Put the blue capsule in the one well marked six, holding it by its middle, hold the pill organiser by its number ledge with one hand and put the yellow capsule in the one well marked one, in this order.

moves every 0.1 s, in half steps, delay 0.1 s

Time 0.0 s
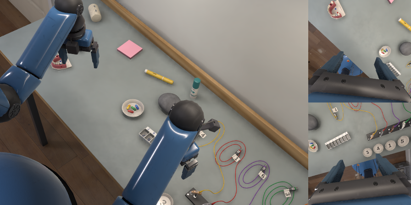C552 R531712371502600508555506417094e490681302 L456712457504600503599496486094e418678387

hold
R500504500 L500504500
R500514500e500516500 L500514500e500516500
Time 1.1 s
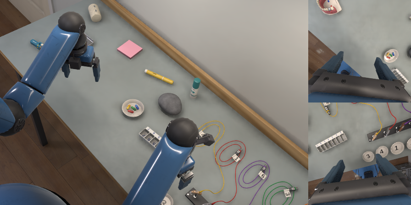C552 R531730371502600508555506417094e490696302 L456730457504600503599496486094e418694387

R500538500e500540500 L500538500e500540500
R500536500e500540500 L500536500e500540500
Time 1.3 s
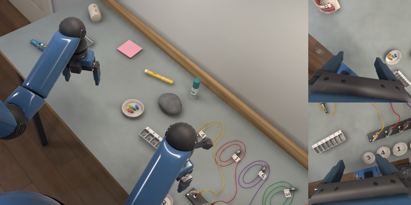C552 R531735371502600508555506417094e490700302 L456735457504600503599496486094e418698387

R500534500e501540502 L500532500e501540502
R498524501e501536504 L500524500e501536504
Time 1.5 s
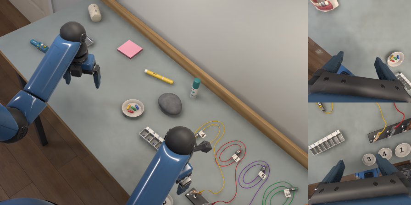C552 R531739371502600508555506417094e490705302 L456739457504600503599496486094e418703387

hold
R500500500
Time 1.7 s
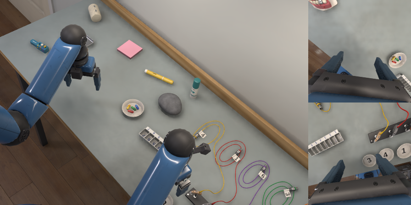C552 R531741371502600508555506417094e490709302 L456741457504600503599496486094e418707387

hold
R499502498
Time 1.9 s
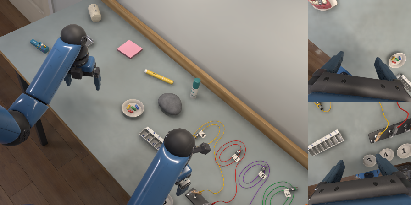C552 R531741371502600508555506417094e490709302 L456741457504600503599496486094e418707388

hold
R497502505502500499460
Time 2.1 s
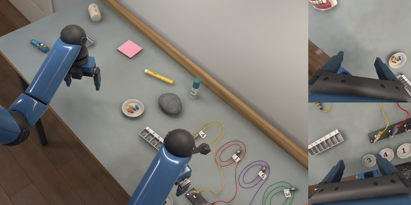C552 R531741371502600508555506417094e490709302 L456741457504600503599496486094e418707387

R489504526506494492460
R478506551510490484460
